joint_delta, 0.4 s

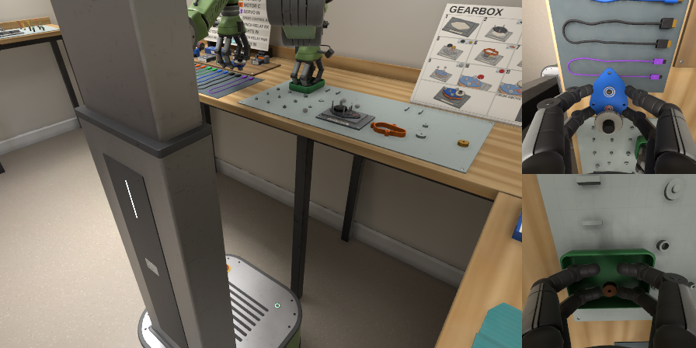R joints -28 30 23 44 139 120 -11, 564 65 862, 0 0 -100, -100 2 0, 20, tips 18 -19 130, 18 18 131, -18 18 130, -18 -18 130. L joints 13 -28 71 75 75 -164 -119, 422 277 942, 0 0 -100, 100 -1 0, 42, tips 18 29 146, 18 -29 146, -18 -28 146, -18 28 146. Torso joints 744. Base. Camera -403 -536 1246, 63 54 -55, 64 -77 -2

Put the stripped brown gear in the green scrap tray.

R500497509502493513492502t500500500i500501500m500501500r500498500 L500499501500500500500485t500483495i502524492m502522493r502479493 B500500500
